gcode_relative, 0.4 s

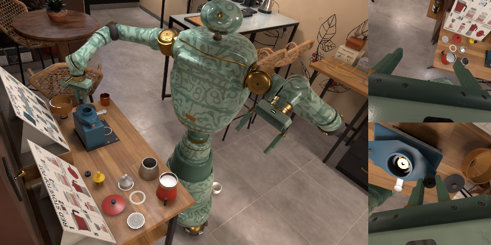R 388 -499 204, 0 0 -100, 30 -96 0, 25. L 378 342 464, 62 -22 -75, -29 -96 4, 110. Base. Camera 1052 425 1005, -69 -35 -63, -54 83 14

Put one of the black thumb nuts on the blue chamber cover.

T1 G91 G1 X1.1 Y0.1 Z-10.4 A0.0 B0.0 C0.0 S15.1
